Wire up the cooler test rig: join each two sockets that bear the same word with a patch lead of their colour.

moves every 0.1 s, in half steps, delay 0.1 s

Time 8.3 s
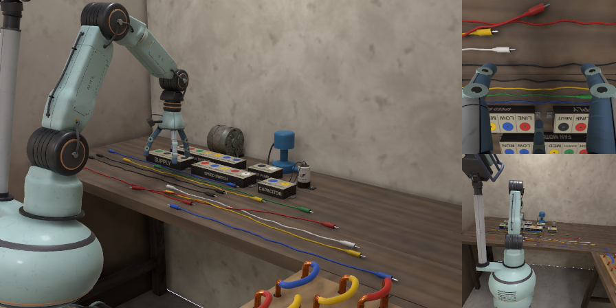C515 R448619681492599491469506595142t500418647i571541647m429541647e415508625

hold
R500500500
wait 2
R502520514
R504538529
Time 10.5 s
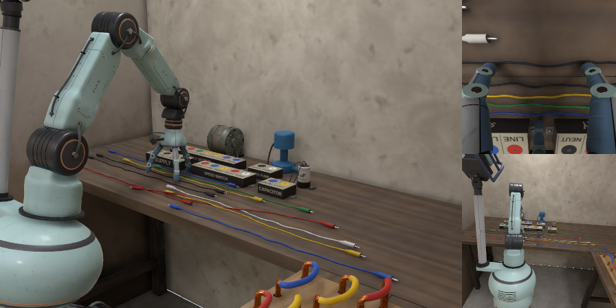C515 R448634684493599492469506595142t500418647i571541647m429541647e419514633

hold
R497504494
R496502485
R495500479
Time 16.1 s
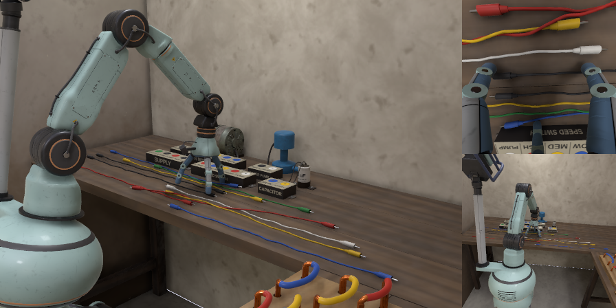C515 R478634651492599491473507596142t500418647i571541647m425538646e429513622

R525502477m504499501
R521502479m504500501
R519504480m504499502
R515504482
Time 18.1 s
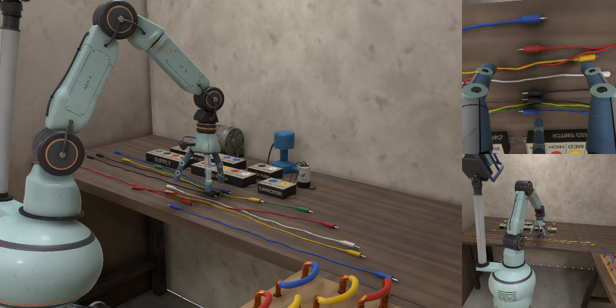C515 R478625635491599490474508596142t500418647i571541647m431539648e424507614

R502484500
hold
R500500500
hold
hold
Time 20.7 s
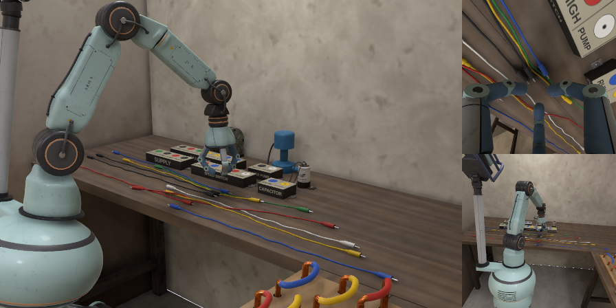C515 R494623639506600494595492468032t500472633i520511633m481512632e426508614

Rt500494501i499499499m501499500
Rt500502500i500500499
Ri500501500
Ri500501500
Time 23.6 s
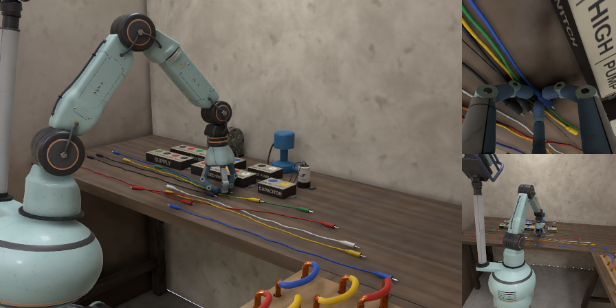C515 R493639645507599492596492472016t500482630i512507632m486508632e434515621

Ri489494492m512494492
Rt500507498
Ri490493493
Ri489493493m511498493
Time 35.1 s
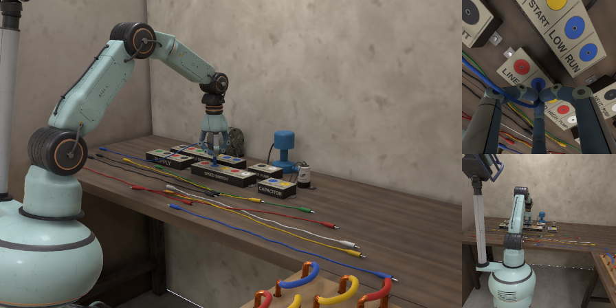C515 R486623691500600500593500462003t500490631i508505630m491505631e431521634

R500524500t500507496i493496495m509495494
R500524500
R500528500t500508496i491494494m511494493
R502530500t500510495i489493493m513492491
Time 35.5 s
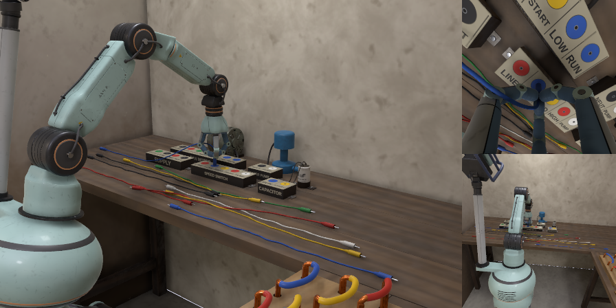C515 R486624691500600501593500462004t500490631i508505630m491505631e432522635

R502530500t500511494i486492490m515491489
Rt500512493i485490488m517490487
Rt500513492i484490486m518489486
Ri483489486
R502526500t500514491i483489485m519488485
R502516500
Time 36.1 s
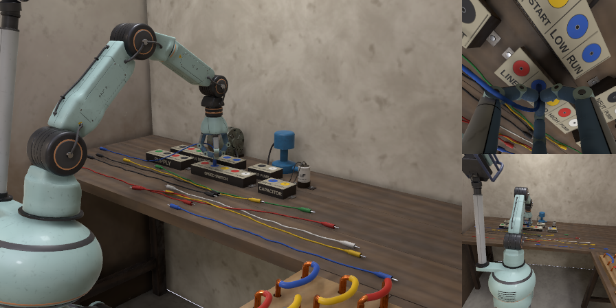C515 R485624691500600501593500462004t500490630i508506630m491506630e432522635

R502506500
R502500500
R502498500t500513492i484490486m517489486
R502498500t500512492i486491487m515490487
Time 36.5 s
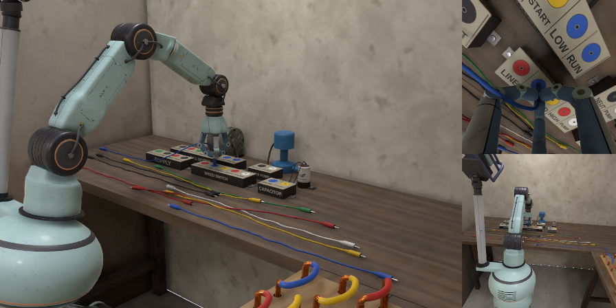C515 R486624691500600500593500462003t500490631i508505631m491506632e432522635

Rt500510493i488493490m513492489
Rt500508495i491494493m511493492
Rt500507496i493496495m508495494
Rt500505498i495497497m506496496
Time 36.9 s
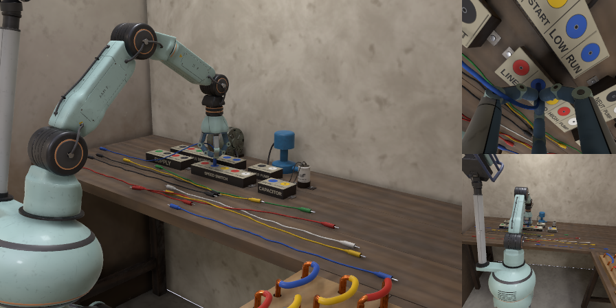C515 R486624691500600500593500462003t500490632i508505631m492505632e432522635

Rt500499498i500500498m501499497
Rt500489500i509505500m491504499
Rt500483502i516509501m485508500
Rt500485502m485508502
Rt500492500m491505501
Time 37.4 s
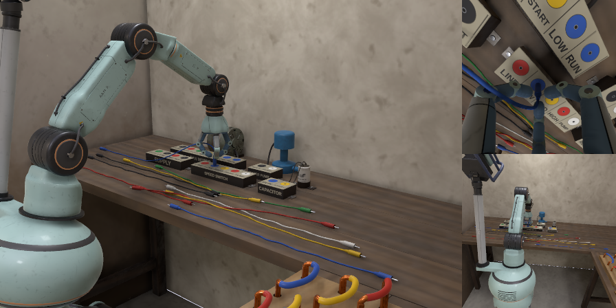C515 R486624691500600500593500462027t500477633i518511632m482510632e432522635

hold
Rm499501500
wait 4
R500498500
R500492500
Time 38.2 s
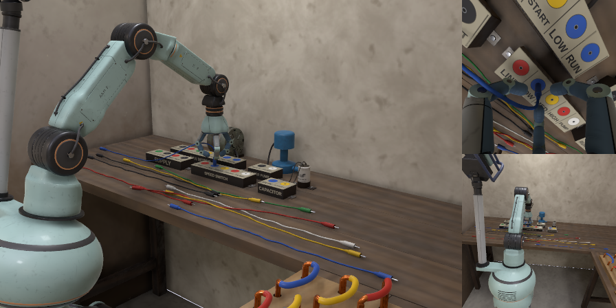C515 R486624691500600500593500462039t500472632i524514633m476514632e432522635

R500482500
R500470500
R500460500
R496448497
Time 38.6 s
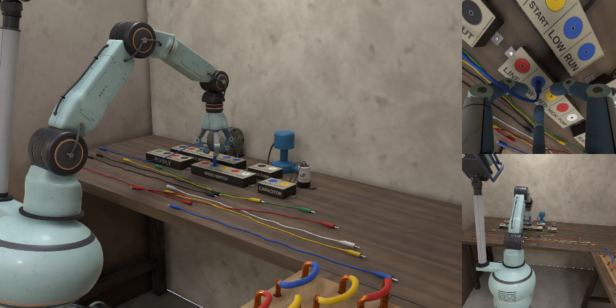C515 R486620691500600500593500462039t500472632i524514633m476514632e431520634

R495440495
R491438491
R488442486
R486450484
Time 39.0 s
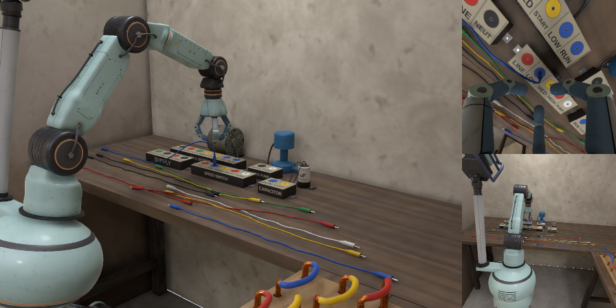C515 R485607690500600500593500462039t500472633i524514633m476514632e427516630

R486458484
R489472488
R493486493
R496496497
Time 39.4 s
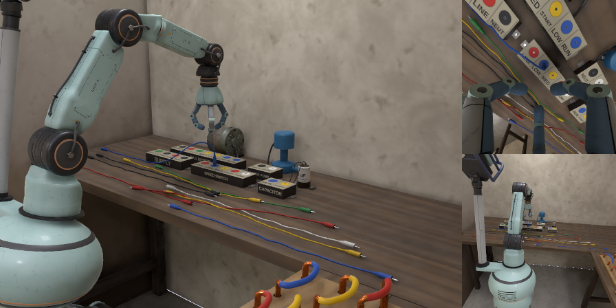C515 R482598686500600500593500462039t500472633i524514633m476514632e423512626

hold
R500500500
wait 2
B501505500
B503513500
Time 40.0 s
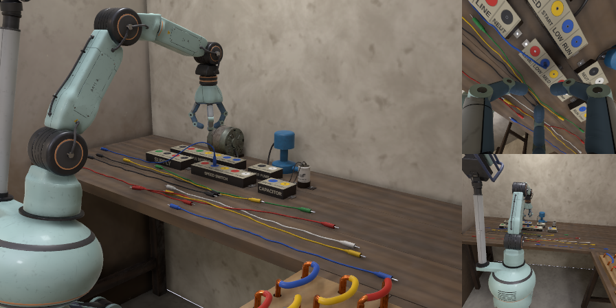C515 R481598686500600500593500462039t500472633i524514633m476514632e423511626

B504521500
B505526500
B505528500
B505527500
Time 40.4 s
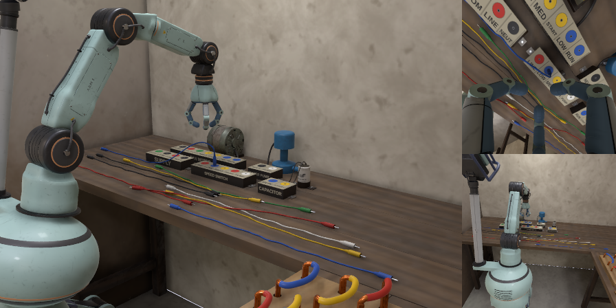C515 R477598693500600500593500462039t500472633i524514633m476514632e418511632

B505522500
B503515500
hold
hold
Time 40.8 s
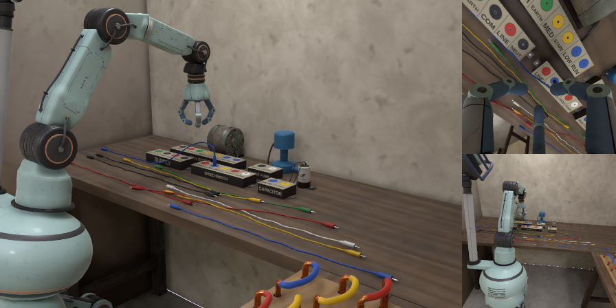C515 R470598701500600500593500462039t500472633i524514633m476514632e412511640

hold
hold
hold
hold
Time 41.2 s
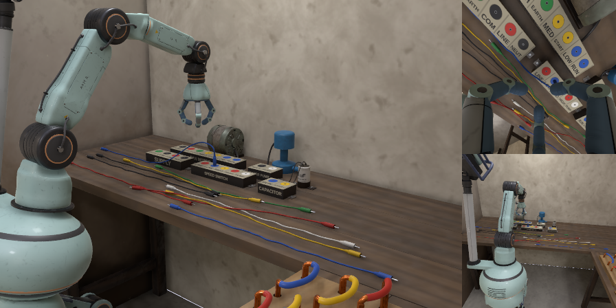C515 R471598700500600500593500462039t500472633i524514633m476514632e412511640

hold
R479504517500494500500t500506500i496497500m504498500
R457510536500484500500
R436514552500466500500i496498500m504498500
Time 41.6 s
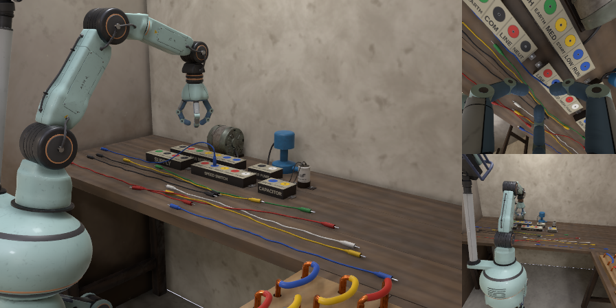C515 R468598703500600500594500466034t500475633i522513633m478513632e412511640

R427514559502448502500t500500499i498499499m502499499
R423516562502434502500t500503498i494497497m506497497
R425518562504428501500t500499500i498499499m502499499
R425516560504426501500t500503499i494496497m506496498
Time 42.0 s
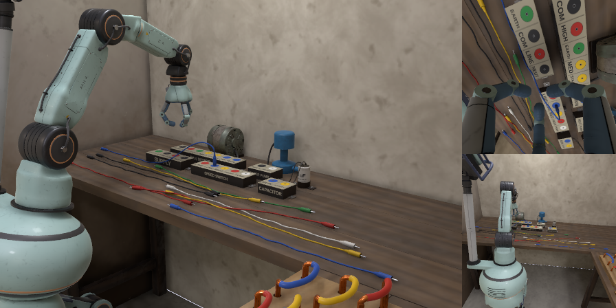C515 R452602715499600501600501506025t500479631i517510631m483511631e408512645

R428514557504424503500t500499501i502501502m498501502
R434514555504424503500
R438514552504426501500
R438514552504426501500
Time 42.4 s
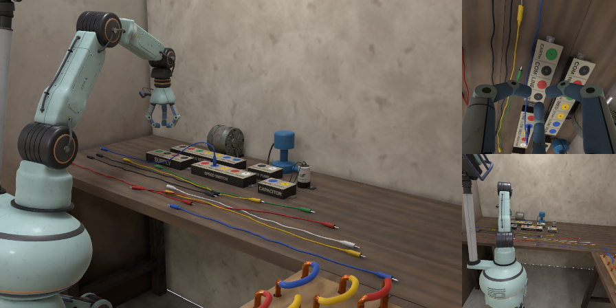C515 R436605728498600502581500559026t500478632i518510632m482511632e404514650

R437514550504424501500
R439514550504424501500
R441512548504426501500
R441512548504426501500
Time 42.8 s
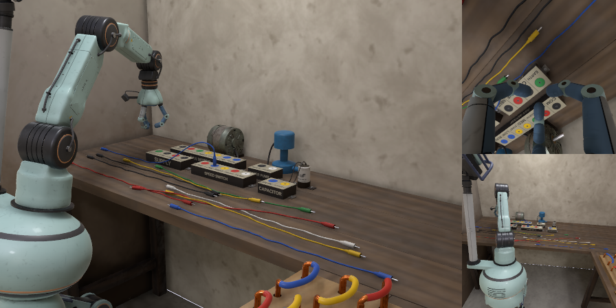C515 R422608739497600503535498594027t500478632i519511633m481511632e401517657

R441512548504426499500
R439514550506424499500
R439514550506426501500
R436514554506424501500
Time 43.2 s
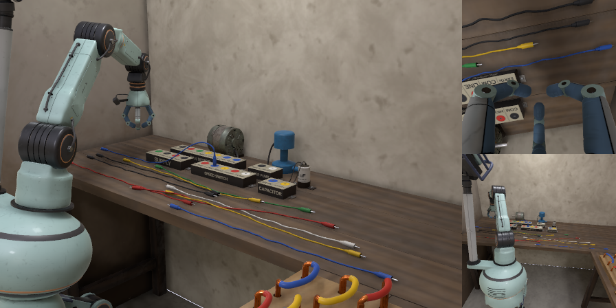C515 R409611750496600504479495598027t500478632i519511633m481511632e397522664

R436514554506426499500
R432514555506424497500
R430514557506426499500
R425516560506428499500
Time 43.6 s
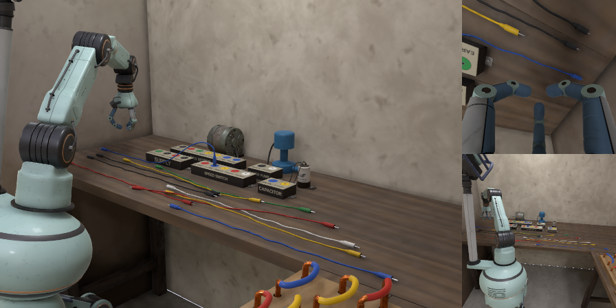C515 R394614762494600505429492570027t500478632i519511633m481511632e392530673

R423520564506430499500
R430522557506440499500
R439526550506452499500
R455528536504470501500
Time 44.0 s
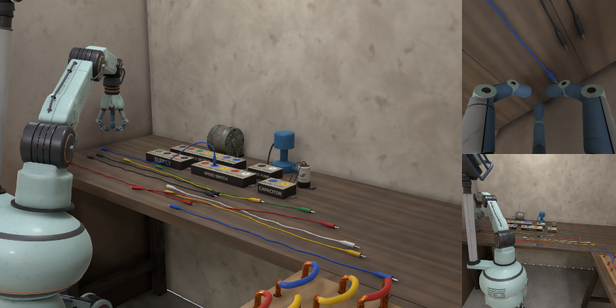C515 R378618774493600506405491528027t500478632i519511633m481511632e384543683

R470530524502486500500
R488518513
hold
R500500500
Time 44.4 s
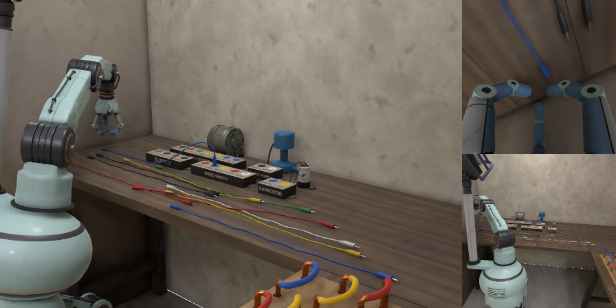C515 R372623779492600506402491519027t500478632i519511633m481511632e380552688

hold
hold
hold
R500526486
R500552474502498500500
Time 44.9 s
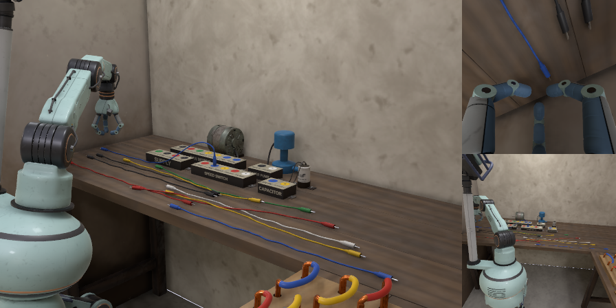C515 R372623779492599507402491519027t500478632i519511633m481511632e380552688

R502562474
R501560480500498500500
R500550488
R501534496
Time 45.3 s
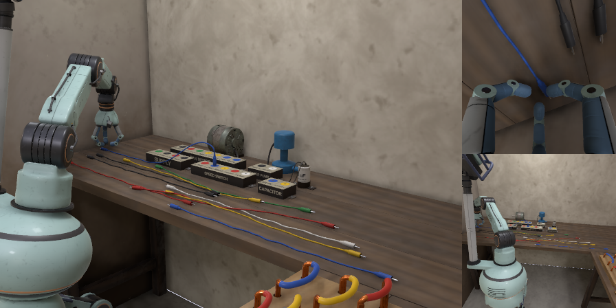C515 R372635774492599507402491517027t500478632i519511633m481511632e382548686

R500518498
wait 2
Rt500499502
hold
Ri501501500
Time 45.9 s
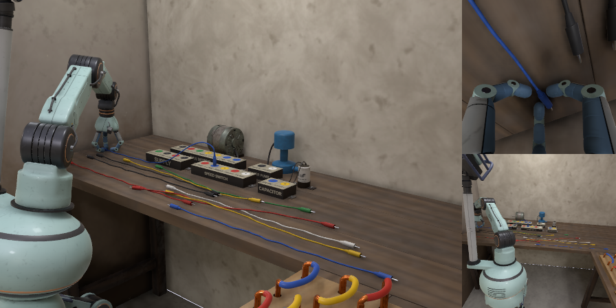C515 R373639773492599507402491517027t500479632i519511633m481511632e382549686

Rt500499502i501500500
hold
Rt500504502i496497500m504497500
Rt500504501
Rt500504501i495498500m504497500
Rt500503500i495498500m504498500
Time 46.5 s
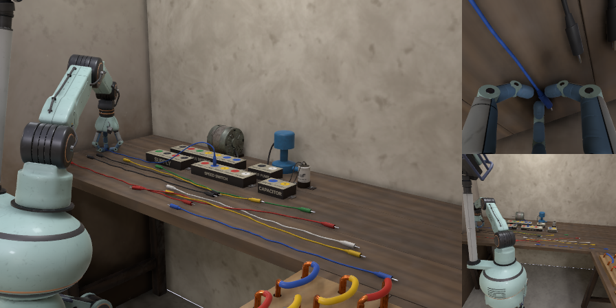C515 R373639773492599507402491517020t500483632i516509633m484509633e382549686

Rt500503501i495498500m504498500
Rt500503501i500500499m501500500
Rt500503501i501501500m500501500
Rt500501499i495497497m505497497
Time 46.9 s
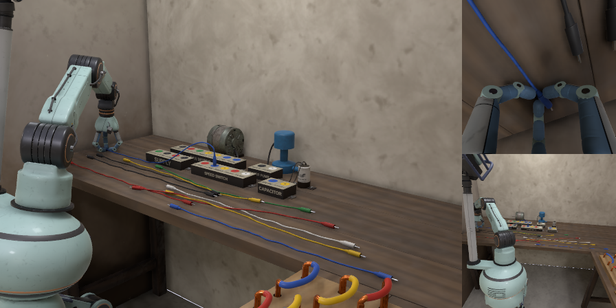C515 R373639773492599507402491517014t500486632i514508633m486508633e382549686

Rt500503497i489494493m510494493
Rt500506495i485492490m514493490
Rt500507496m512494492
Ri487493492
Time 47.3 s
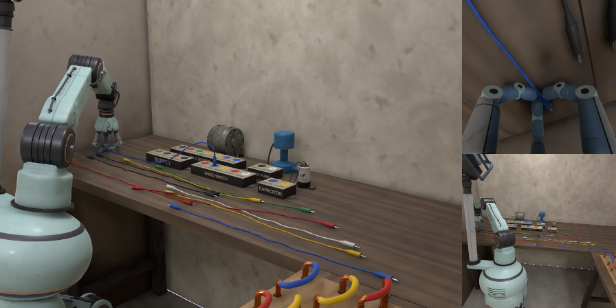C515 R372640773492599507402491517009t500488630i512507631m489503630e382549686

Rm511498493
Rt500506497i487492492m511499494
hold
Rm512499493
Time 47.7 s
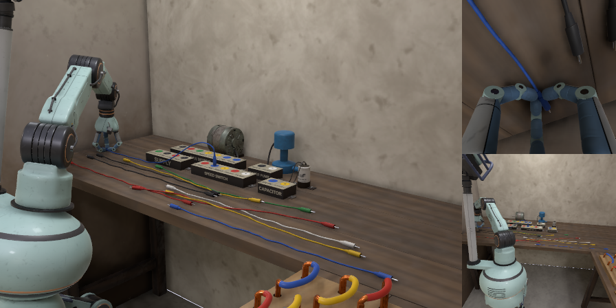C515 R372640773492599507402491517007t500490630i511508632m490500630e382549686

R500500500t500506496i487491491
R500496500
R500490500
R500484500
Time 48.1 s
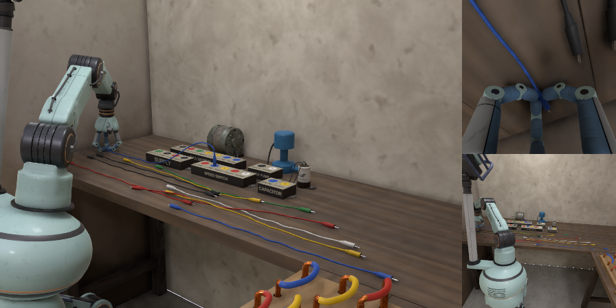C515 R372639773492599507402491517007t500490630i511508632m490500630e382549686

R500482500
R500478502m512499493
R500476500
R500480500
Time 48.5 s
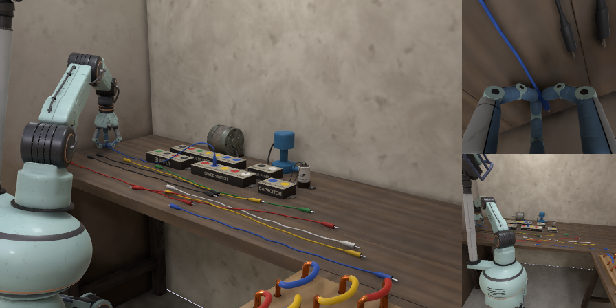C515 R372635773492599507402491517006t500490630i511508632m490500631e382547686

R500486500
hold
R500498500
hold
